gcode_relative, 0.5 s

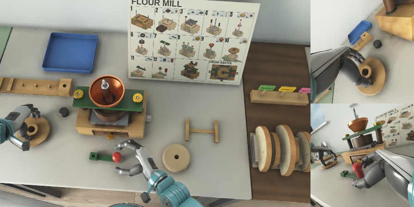R 316 -12 26, 8 88 -46, 98 2 19, 54, tips 15 12 124, 24 81 126, 6 81 125. L 407 294 29, 2 -2 -100, -100 0 -2, 65, tips 15 -5 124, 24 -84 126, 7 -84 125. Base. Camera 111 -128 918, 42 1 -91, 6 -100 2

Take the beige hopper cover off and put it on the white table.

T1 G91 G1 X0.0 Y0.0 Z0.0 A0.0 B0.0 C0.0 S54.2
T2 G91 G1 X0.0 Y0.0 Z0.0 A0.0 B0.0 C0.0 S58.2
T2 M100 (thumb) 0.8 -8.8 0.7
